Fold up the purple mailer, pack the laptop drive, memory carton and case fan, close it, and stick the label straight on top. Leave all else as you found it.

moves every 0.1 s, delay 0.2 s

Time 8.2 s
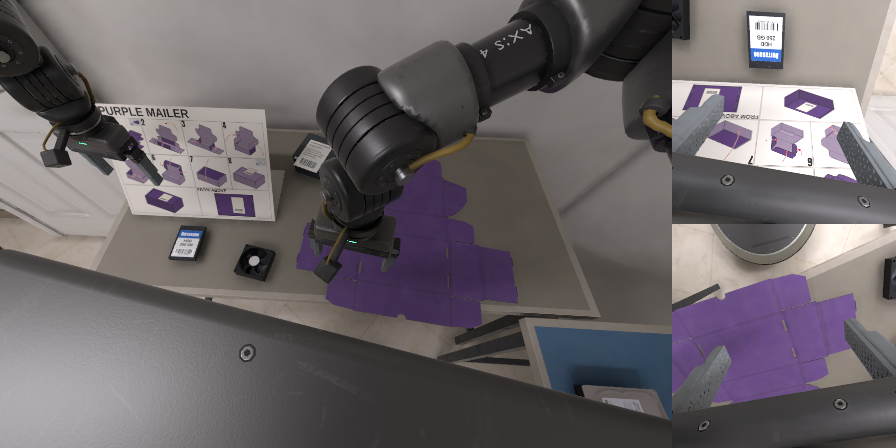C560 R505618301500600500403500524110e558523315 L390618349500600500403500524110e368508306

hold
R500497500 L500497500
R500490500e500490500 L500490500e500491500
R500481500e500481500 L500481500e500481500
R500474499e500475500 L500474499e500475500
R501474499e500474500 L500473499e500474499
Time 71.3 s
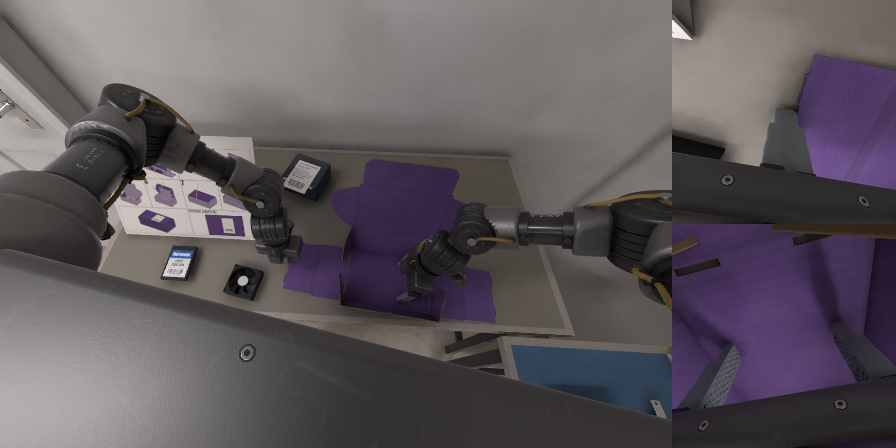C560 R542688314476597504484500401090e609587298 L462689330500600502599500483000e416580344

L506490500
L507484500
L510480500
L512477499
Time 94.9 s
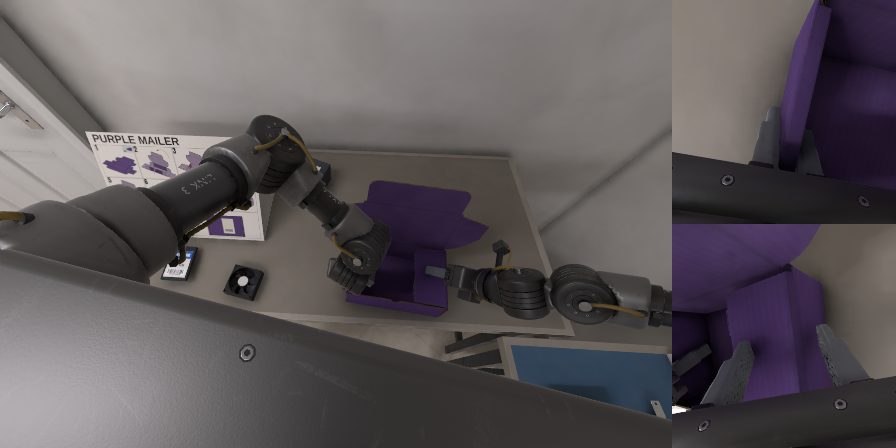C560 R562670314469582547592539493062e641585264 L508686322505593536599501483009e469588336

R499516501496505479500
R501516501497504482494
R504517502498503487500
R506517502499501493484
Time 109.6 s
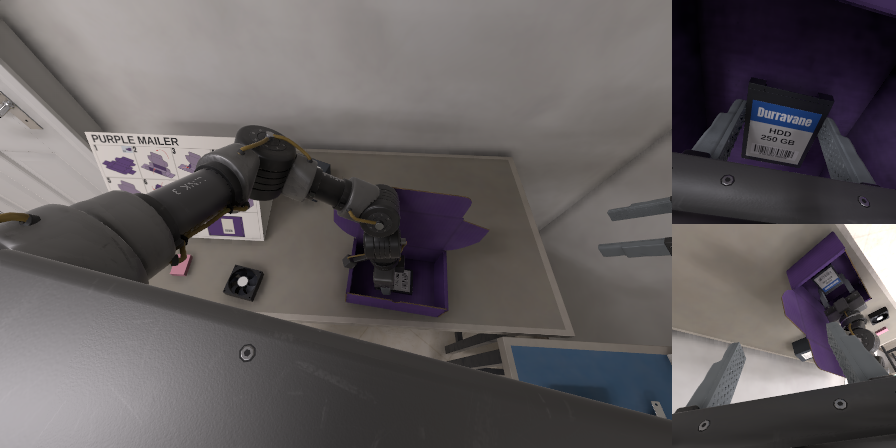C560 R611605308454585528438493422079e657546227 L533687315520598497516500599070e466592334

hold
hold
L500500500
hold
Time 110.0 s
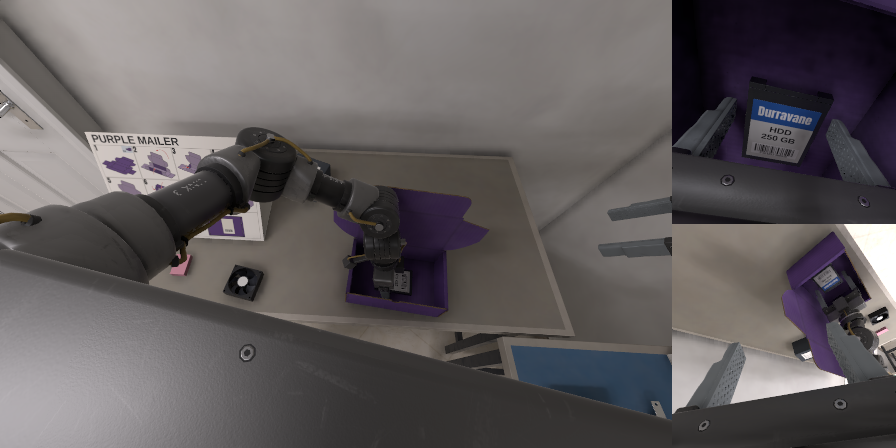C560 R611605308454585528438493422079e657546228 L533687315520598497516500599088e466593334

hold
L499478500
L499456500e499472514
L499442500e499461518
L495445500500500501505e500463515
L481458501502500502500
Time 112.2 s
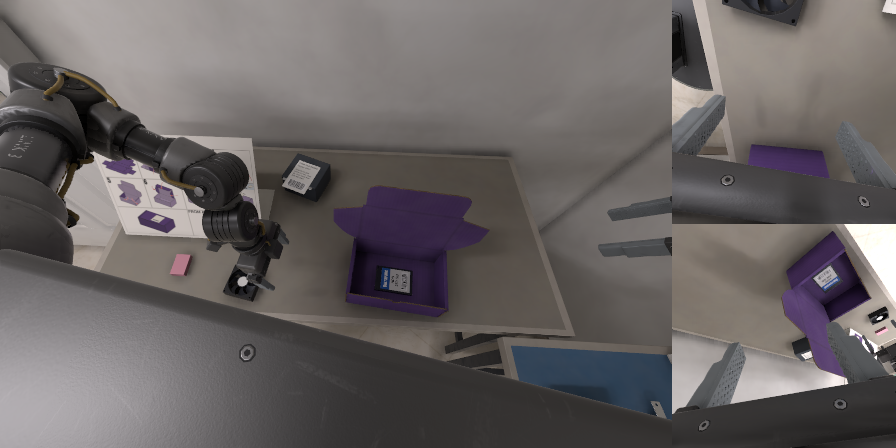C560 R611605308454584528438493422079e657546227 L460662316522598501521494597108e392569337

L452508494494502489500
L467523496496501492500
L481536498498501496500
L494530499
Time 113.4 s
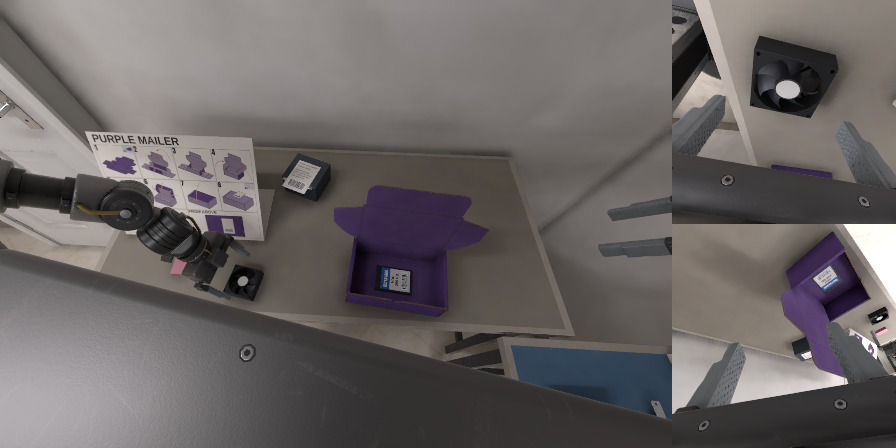C560 R611605308454585528438493422079e657546228 L435673313539591490525500597108e361570310

B502500517
B502500524
R499500502 B503500530
L499501500 B504500536
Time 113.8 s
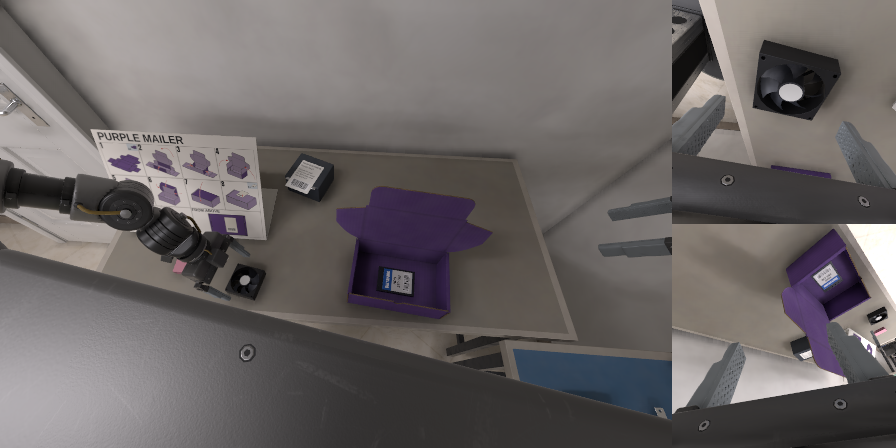C560 R611605308454584528438493422079e656546228 L435673313539592490525500597108e360570310

L499500500 B504500542
B505500547
R499500500 B506500553
B506500559
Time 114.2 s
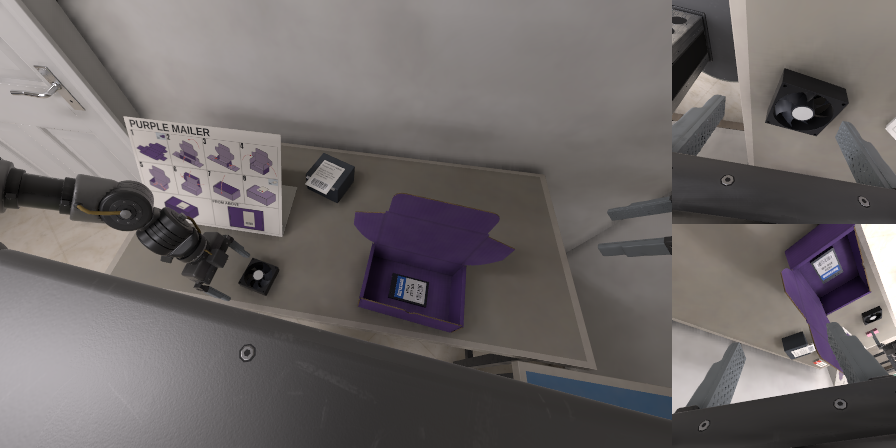C560 R611605308454584528438493422079e657546228 L435673313539591490525500597108e361570310

L499501500 B506500565
B507500569
R499499500 L499500499 B507501572
B508501575
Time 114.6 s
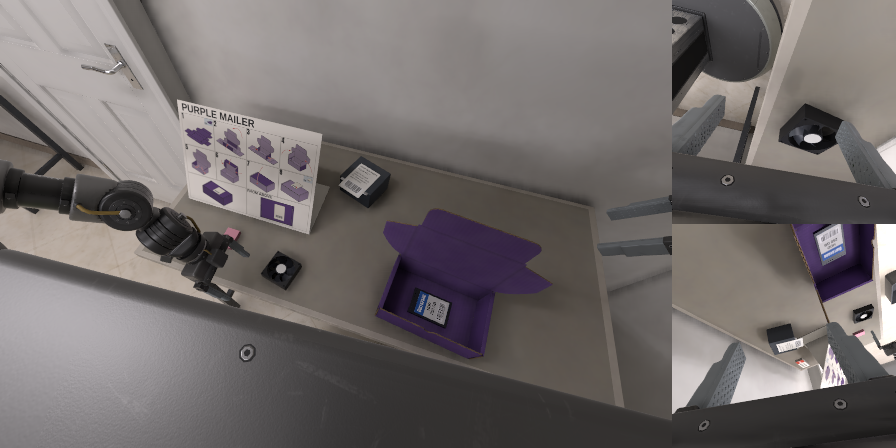C560 R611606308454584528438493422079e656546228 L435673313539591490525500597108e360569310

B508501580
B508501582
B509501585
B509501585
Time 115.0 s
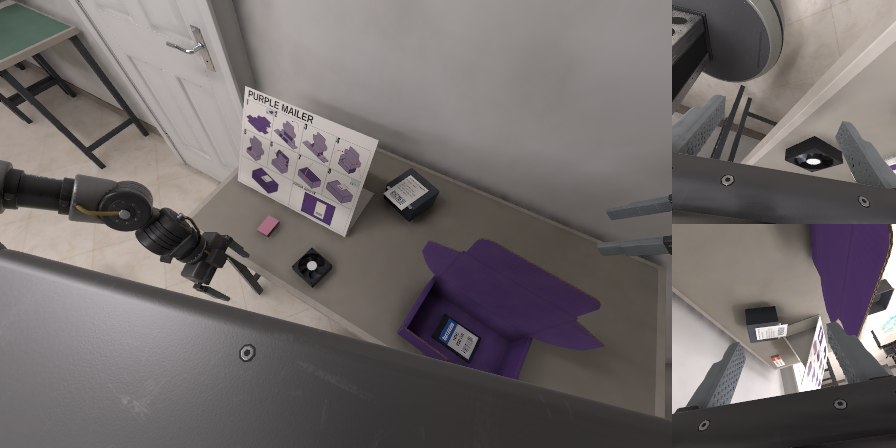C560 R611605308454584528438493422079e657546228 L435673313539591490525500597108e360569310

B509501587
B509501588
B509501586
B509501587
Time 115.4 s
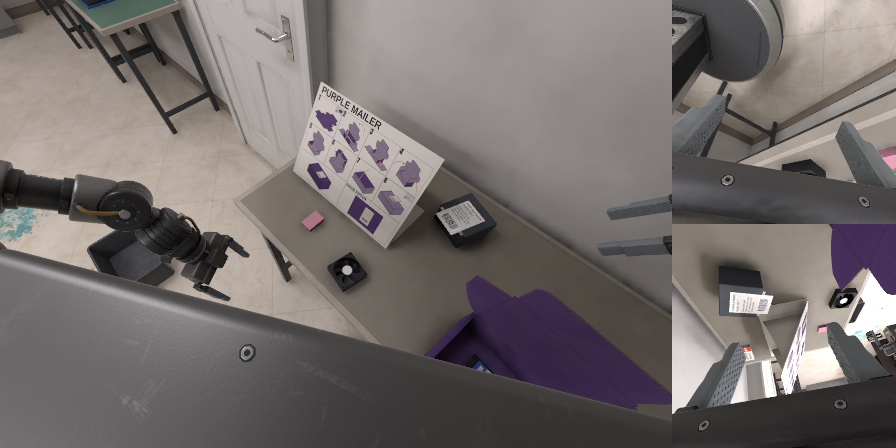C560 R611605308454584528438493422079e656546228 L435673312539591490525500597108e360569309

B508501586
B508501584
B508501582
B508501580
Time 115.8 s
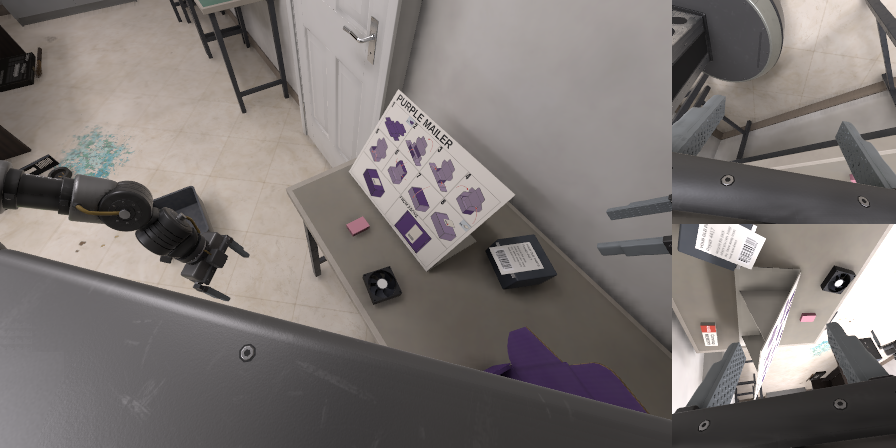C560 R611605308454585528438493422079e657546228 L435673312539591490525500597108e360569309

B508501576
B508501573
B507501569
B506501563
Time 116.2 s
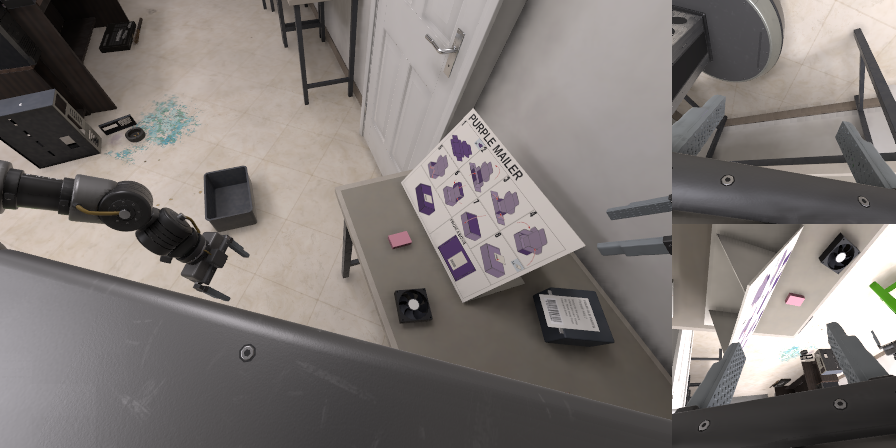C560 R611605308454585528438493422079e657546228 L435673312539591490525500597108e360569309

B506501559
B505501555
B505501549
B504501543
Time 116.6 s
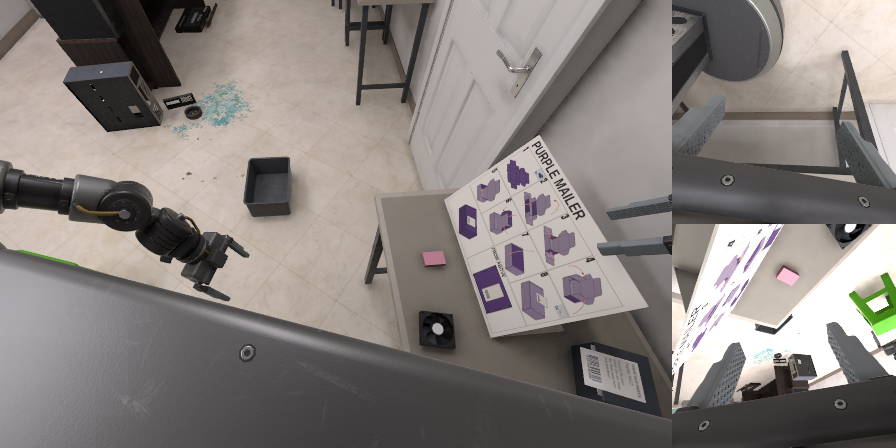C560 R611605308454585528438493422079e657546228 L435673312539591490525500597108e360569309

R501500499 B504501537
L501500500 B503501531
B502500524
B501500517
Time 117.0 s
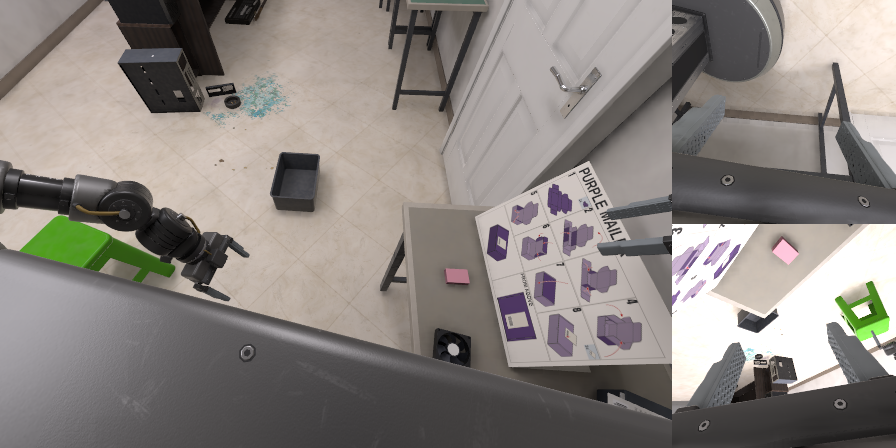C560 R611605308454585528438493422079e657546228 L435673312539591490525500597108e360569309

R501500498 L501499500 B501500511
hold
hold
L500500500
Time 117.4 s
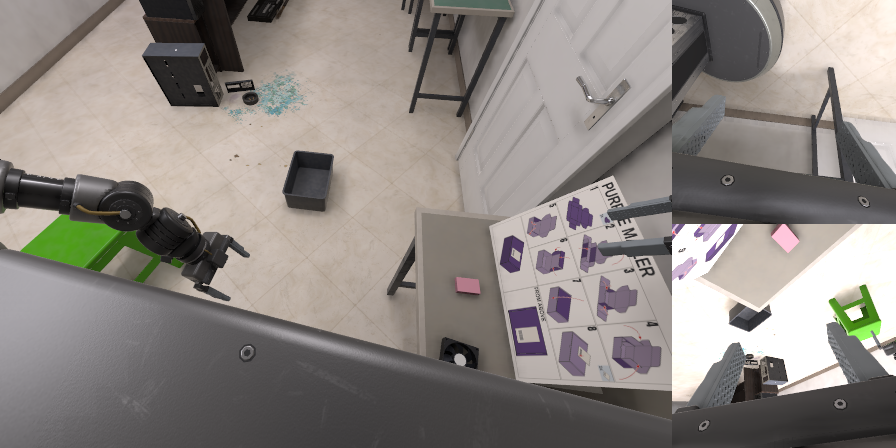C560 R611605308454585528438493422079e657546228 L435673313539591490525500597108e361570310

hold
hold
R523501498499515499500
R546502495498530497500
R561503491497539496500
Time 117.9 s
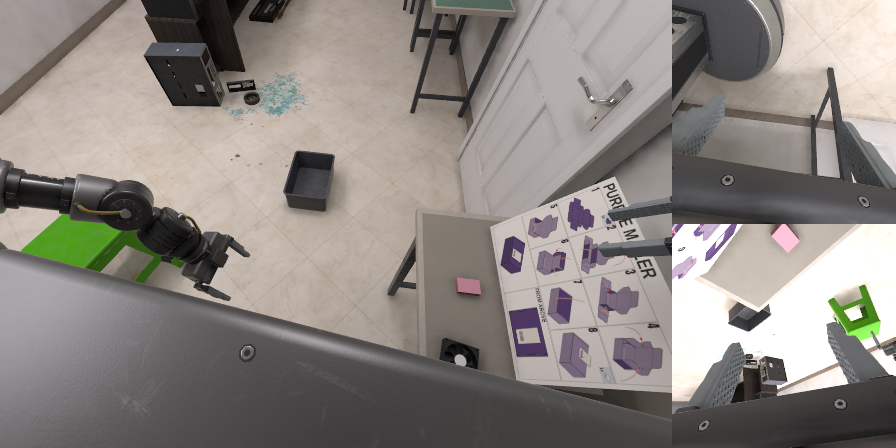C560 R612605308454585528438493422079e657546228 L435673313539591490525500597108e361570310

R563503490497540496500
R563502491497540496500
R562503492497539496500
R561505493497536496500
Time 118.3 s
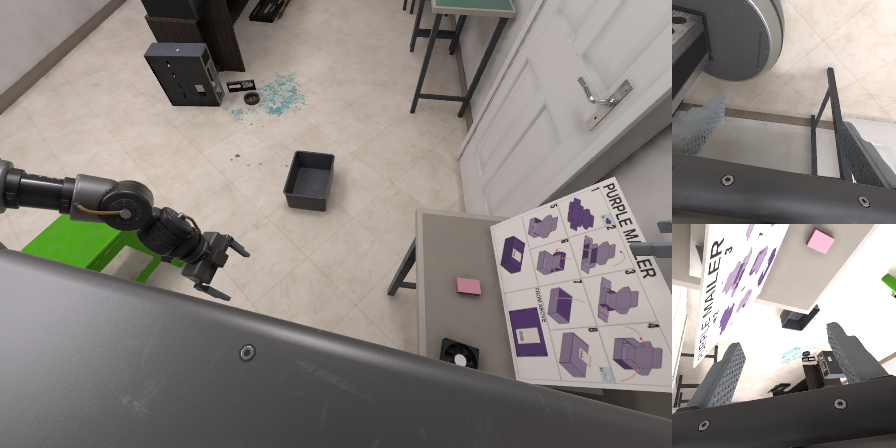C560 R631606305473587541410494456079e656548216 L435673313539591490525500597108e360570310

R559509495498532496500
R558514498498526496500
R555519501498519497500
R552525506499512498500
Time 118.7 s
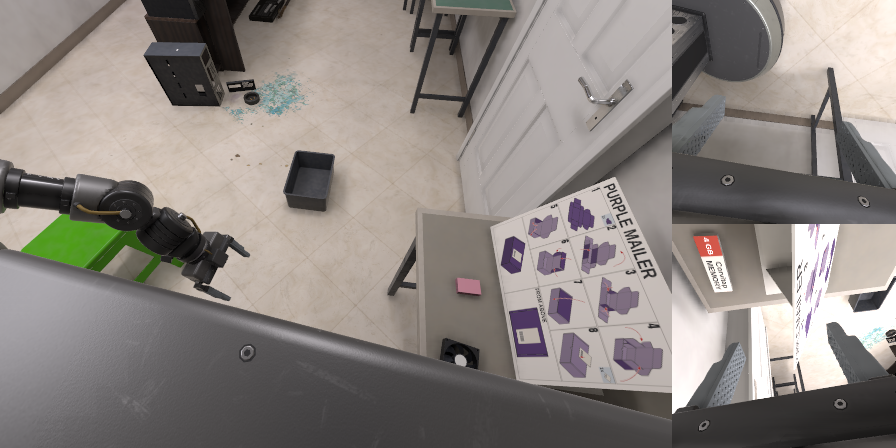C560 R655608302499589545400497502079e656549211 L435673313539591490525500597108e361570310

R547530510500506499500
R540536512
R534540513
R524545512500500499500e501506525 Le500500500
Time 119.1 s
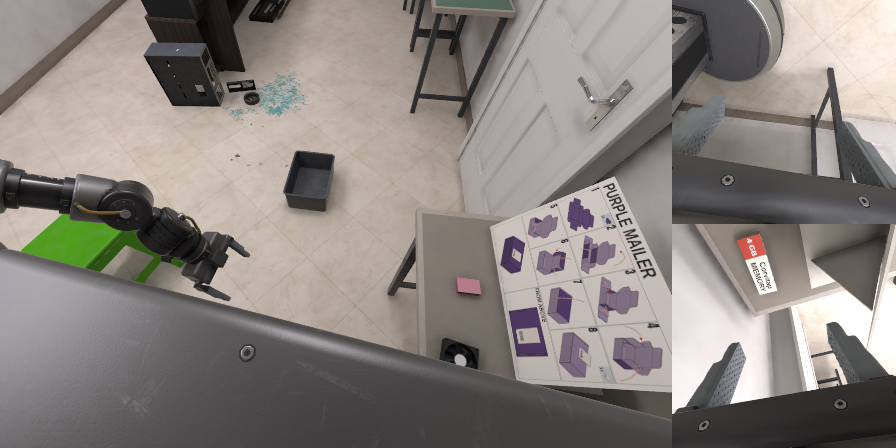C560 R675617304509590543402499521079e656550215 L435673313539591490525500597108e361570310

R515550512
R508553512
R503557511
R500558509
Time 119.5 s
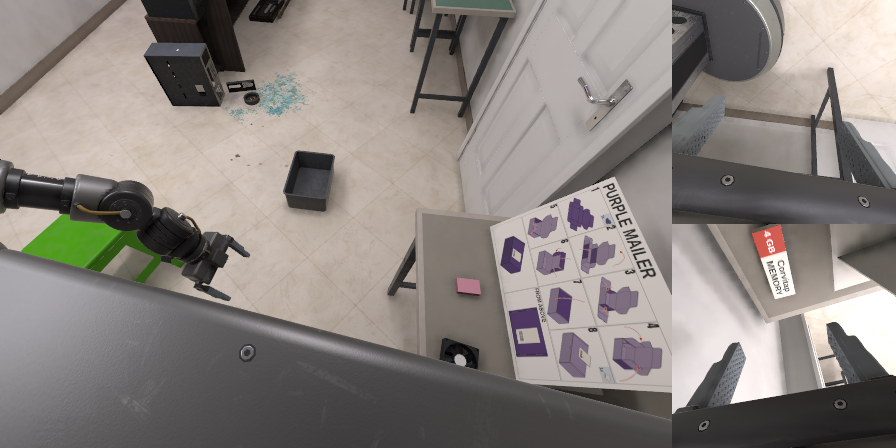C560 R685634308509590543402500522079e657553224 L435673313539591490525500597108e360570310

R499558507
R500559504
R499556502e492526524
R499538500e494518516
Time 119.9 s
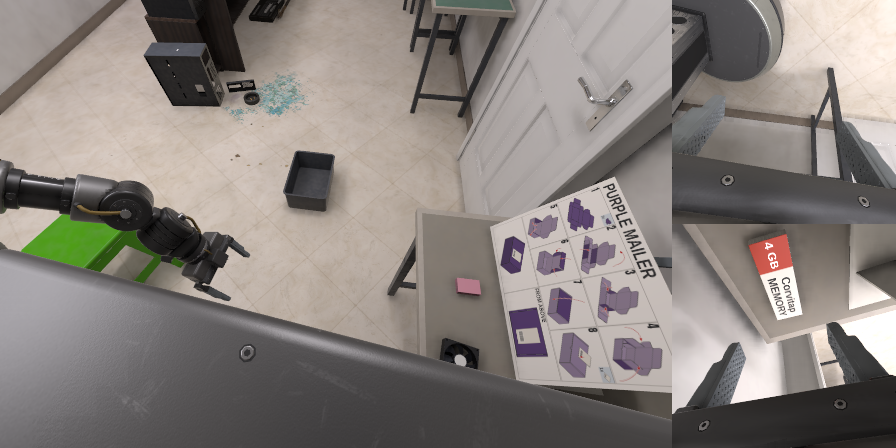C560 R686656312509590542402500522079e656561234 L435673313539591490525500597108e361570310

R498517501
hold
hold
hold
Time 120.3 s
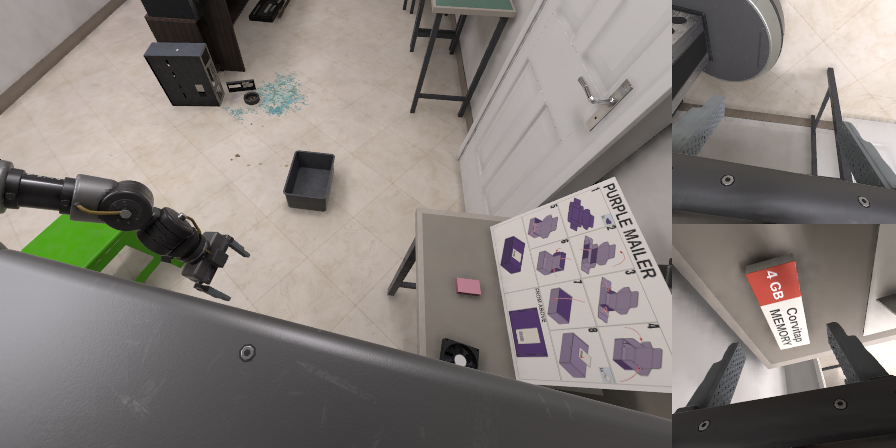C560 R686671312509590543402500522079e653568240 L435673313539591490525500597108e360570309

hold
R500515499
R500529498500499500500
R499535497500498500500
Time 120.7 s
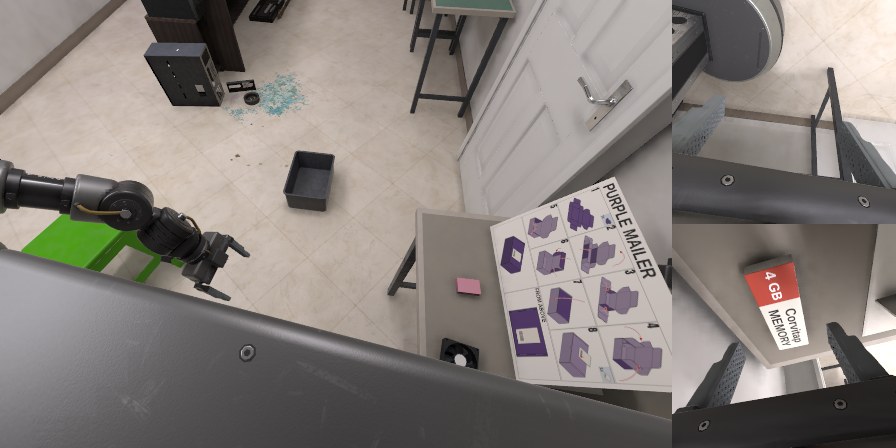C560 R686671312510590543402500522079e654568241 L435673313539591490525500597108e361570310

R499531498
R499526498
R500520499
R500511500
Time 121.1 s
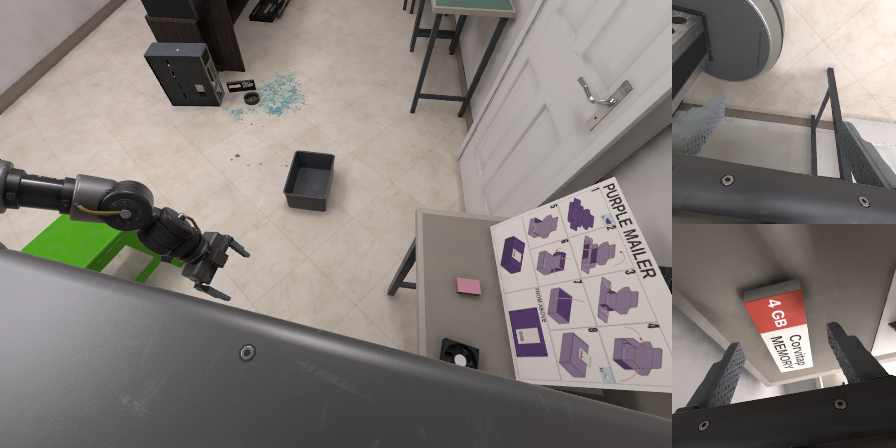C560 R686682311509590543402500520079e651576244 L435673313539591490525500597108e360570310

R500504500
hold
R500500500500500500495
R500499500
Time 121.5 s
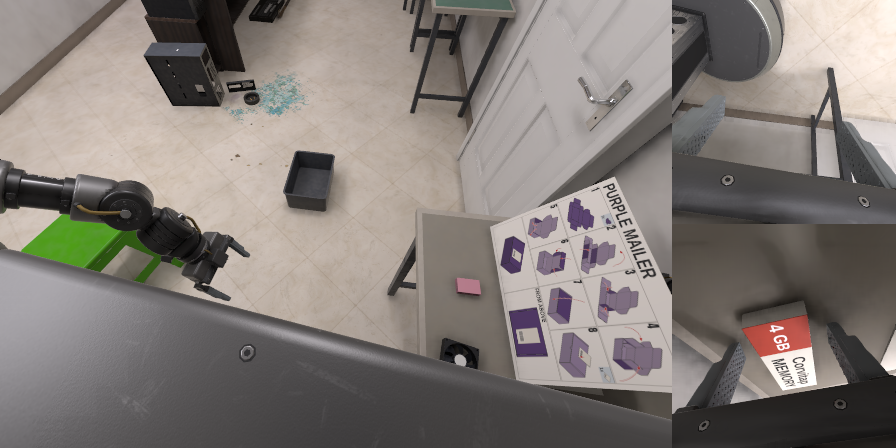C560 R686687311509590543402500520079e649581247 L435673313539591490525500597108e361570310

hold
R500499500500500500495
hold
R500500500500500500495
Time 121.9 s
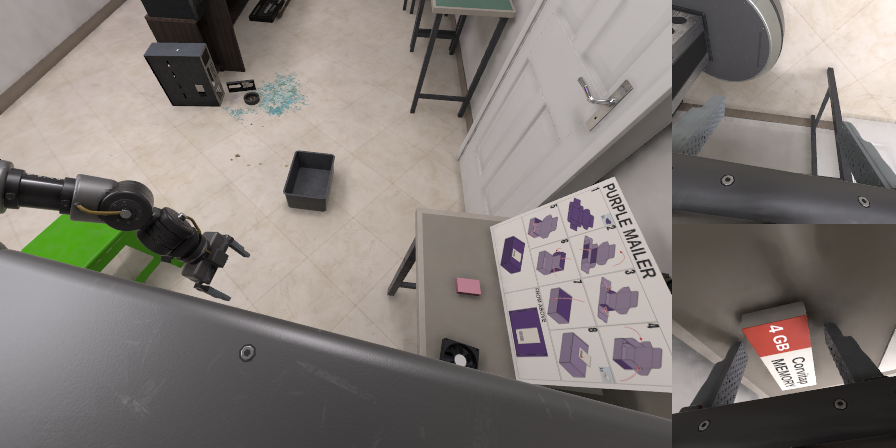C560 R686687311509590543402500520074e649581247 L435673313539591490525500597108e361570310

hold
R500500500500500500495
hold
R500500500500500500495
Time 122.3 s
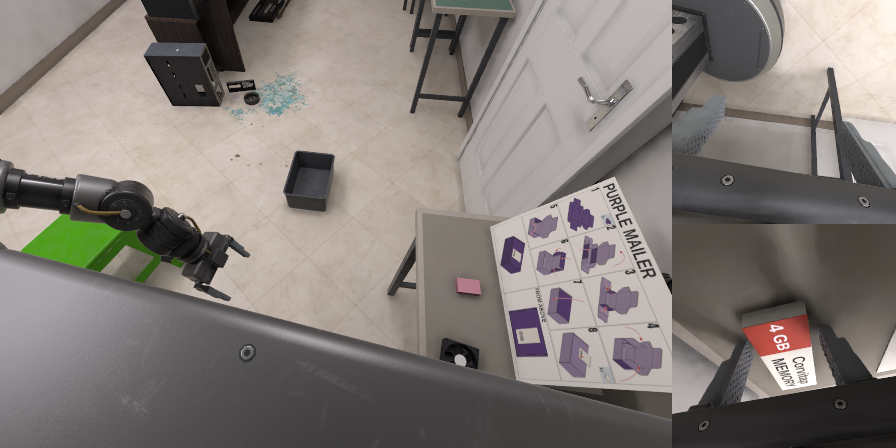C560 R686687311509590543402500520064e649581247 L435673313539591490525500597108e361570310

hold
R500500500500500500495
hold
R500500499500500500495
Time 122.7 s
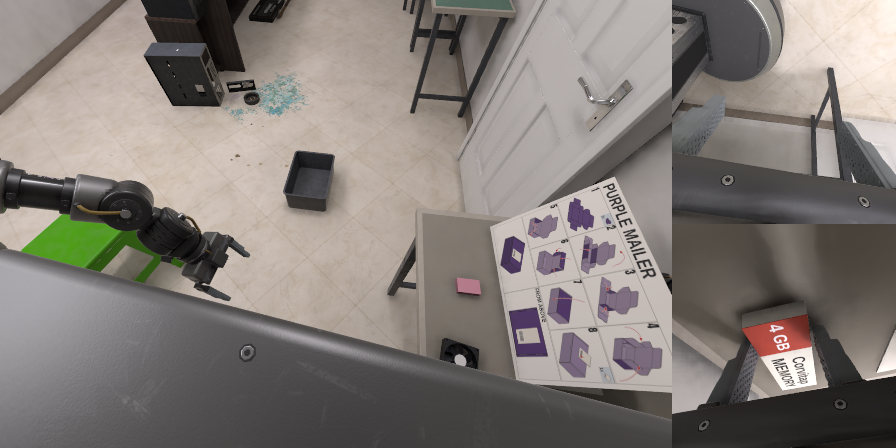C560 R686687311509590543402500520054e649581247 L435673313539591490525500597108e361570310

hold
R500500500500500500495
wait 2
R500481500500500500505
R500462500
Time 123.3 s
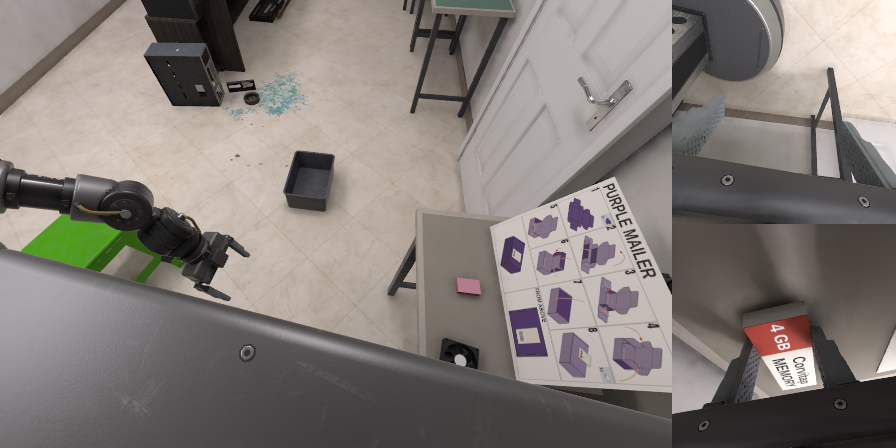C560 R686687311509590543402500520049e649581247 L435673313539591490525500597108e361570310

R500445500
R499440499e514460477
R500438499e511461477
R500438498
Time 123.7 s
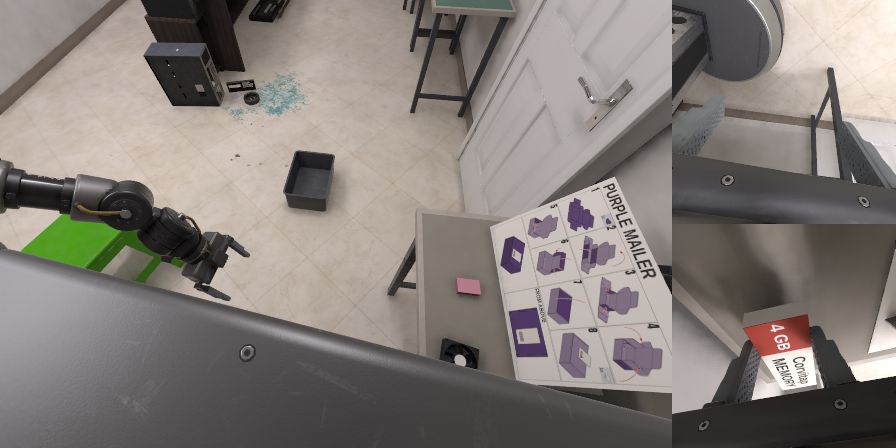C560 R686676311509590543402500520048e652572241 L435673313539591490525500597108e360570310

R499439495
R499438492
R497439489
R495440488
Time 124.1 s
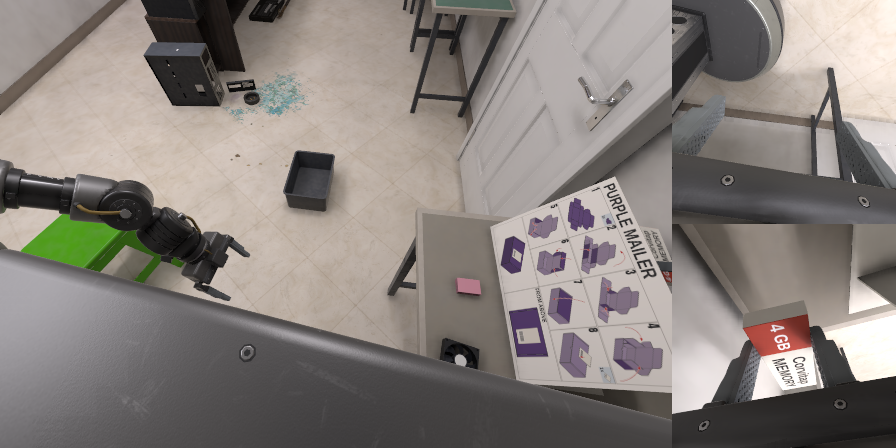C560 R686652310509590543402500520048e656558231 L435673313539591490525500597108e361570310

R487445488
R479449488
R468455488
R460460488500499500500
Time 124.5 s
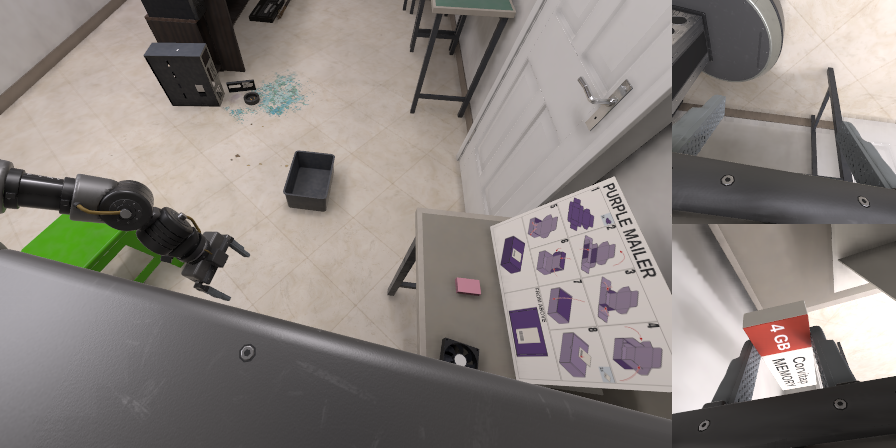C560 R684629306509590543402500520048e657552220 L435673313539591490525500597108e361570310

R453466490500495501500
R448470493500490502500
R444478498500482503500
R441485502501475503500
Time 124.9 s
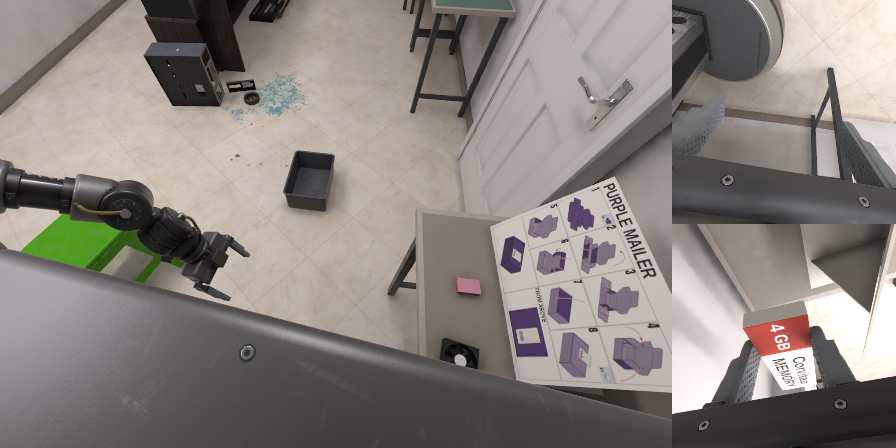C560 R670613302508590544402500518048e656550212 L435673313539591490525500597108e361570310

R437492507502468504500
R434495509502462505500
R433497510503459505500
R432498511503458505500e502495527
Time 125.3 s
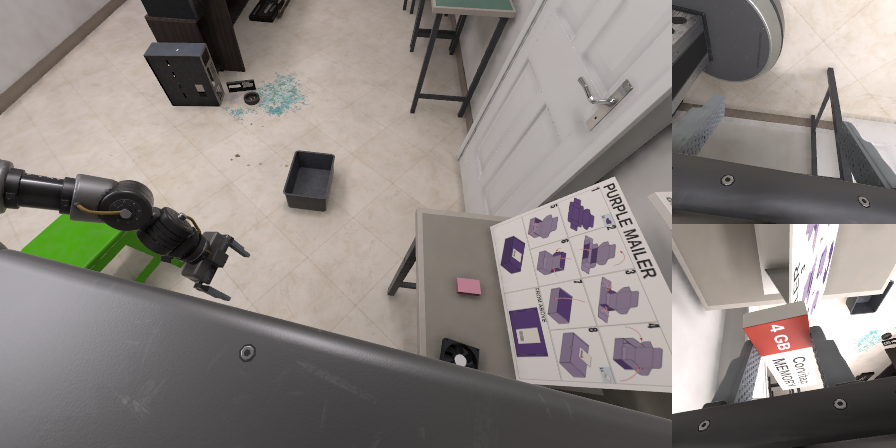C560 R648607302493589545401498489048e656549211 L435673313539591490525500597108e361570310

R432499510503458505500e501492533
R436498509503460505500
R457499506502473504500
R480499502500487502500
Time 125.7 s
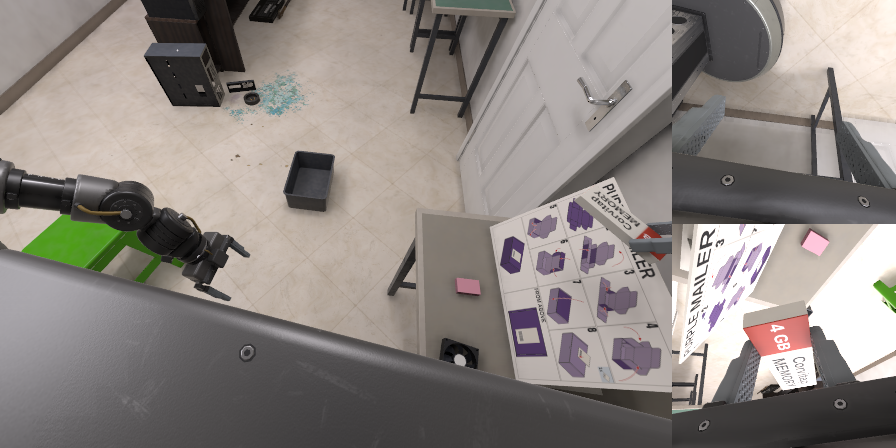C560 R622606306465586536421494439048e657548220 L435674313539591490525500597108e361570310

R496500500500497501500
hold
hold
B500500499
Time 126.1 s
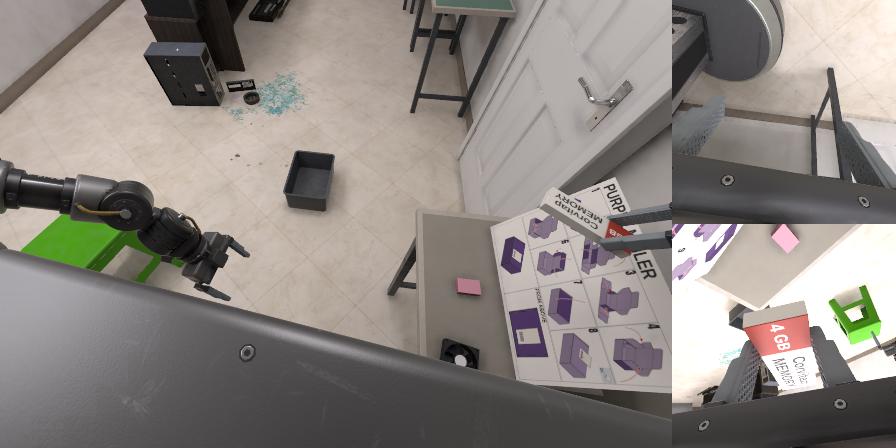C560 R612606307455585528438492422048e657546227 L435674313539591490525500597108e361570309

B500500494
B499500487
B498500480
R501499498 L501499499 B497500473
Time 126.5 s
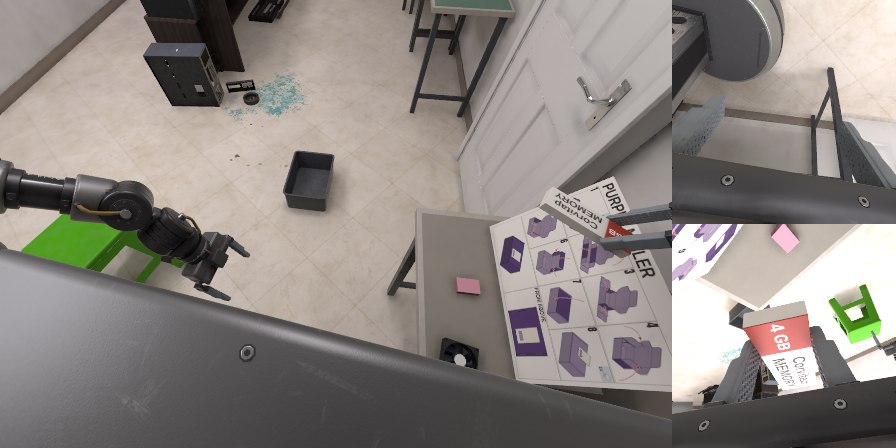C560 R612606307455585528438493422048e657546227 L435674313539591490525500597108e361570310

R501499498 B496500466
L501500500 B496500460
R501500499 B495500455
B495500449
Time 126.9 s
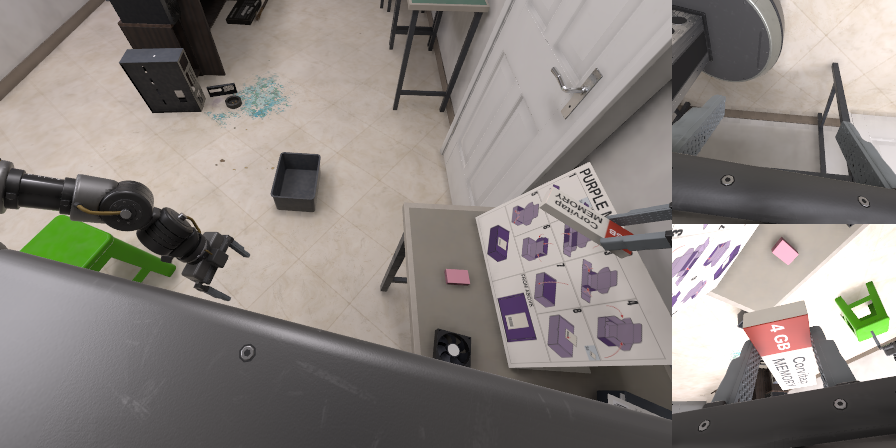C560 R612606307455585528438492422048e657546227 L435673313539591490525500597108e361570310

B494500442
L501499500 B494500438
B493500433
B492500429
